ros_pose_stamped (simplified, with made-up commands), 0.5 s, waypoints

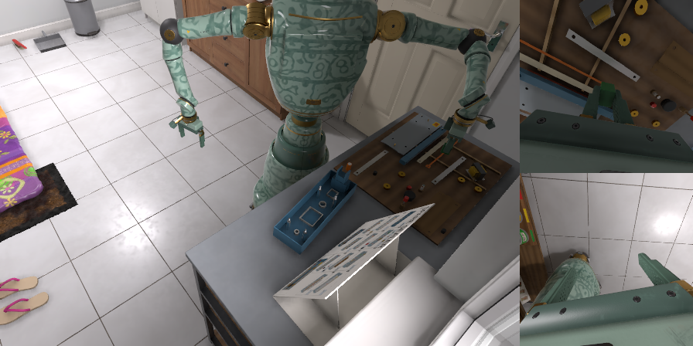R 102 -523 682, 0 0 -100, -56 -83 0, 110. L 374 480 922, 1 1 -100, 84 -54 0, 23. Base. Camera 1336 -243 1798, -68 2 -73, 0 100 3
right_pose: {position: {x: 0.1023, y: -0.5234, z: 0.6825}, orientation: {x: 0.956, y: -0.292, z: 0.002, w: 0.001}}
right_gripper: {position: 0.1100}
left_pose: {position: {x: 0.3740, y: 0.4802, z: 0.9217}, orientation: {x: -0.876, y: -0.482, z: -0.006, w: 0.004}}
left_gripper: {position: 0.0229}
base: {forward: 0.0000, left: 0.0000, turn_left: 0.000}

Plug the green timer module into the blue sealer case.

right_pose: {position: {x: 0.1025, y: -0.5231, z: 0.6822}, orientation: {x: 0.956, y: -0.293, z: 0.002, w: 0.000}}
left_pose: {position: {x: 0.4491, y: 0.3812, z: 0.9855}, orientation: {x: -0.959, y: -0.285, z: -0.008, w: -0.002}}
left_gripper: {position: 0.0003}
